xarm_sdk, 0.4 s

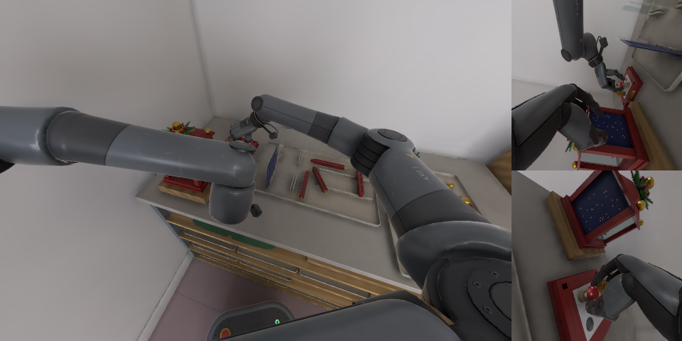R 716 -51 62, 32 10 -94, -1 99 10, 15, tips 17 24 124, 25 66 125, 6 45 65, -13 42 58. L 497 33 163, 56 50 -66, -82 45 -35, 17, tips 17 -23 124, 25 -69 125, 6 -44 75, -13 -40 67. Base. Camera 129 -15 516, 68 -13 -72, -18 -98 0
right.set_servo_cartesian([716.3, -51.3, 62.4, 174.0, 18.9, 178.8])
right.set_gripper_position(134)
right.move_thumb(16.8, 23.9, 123.6)
right.move_index(25.2, 66.2, 125.1)
right.move_middle(5.6, 44.8, 65.2)
right.move_ring(-13.5, 42.1, 57.6)
left.set_servo_cartesian([496.9, 32.8, 162.7, -151.9, 41.2, -99.3])
left.set_gripper_position(148)
left.move_thumb(17.0, -23.1, 123.8)
left.move_index(25.5, -68.7, 124.7)
left.move_middle(5.6, -43.8, 75.2)
left.move_ring(-13.1, -40.4, 66.8)
base.move(0.0, 0.0, 0.0)

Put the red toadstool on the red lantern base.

right.set_servo_cartesian([716.4, -51.3, 59.3, 174.0, 18.9, 178.8])
right.set_gripper_position(139)
right.move_thumb(16.9, 22.8, 123.6)
right.move_index(25.3, 67.5, 125.1)
right.move_middle(5.6, 44.8, 65.1)
right.move_ring(-13.3, 42.1, 57.5)
left.set_servo_cartesian([496.8, 32.7, 162.7, -151.9, 41.2, -99.2])
left.set_gripper_position(147)
left.move_thumb(17.1, -23.1, 123.0)
left.move_index(25.3, -68.9, 124.7)
left.move_middle(5.6, -43.8, 75.3)
left.move_ring(-13.2, -39.7, 66.4)
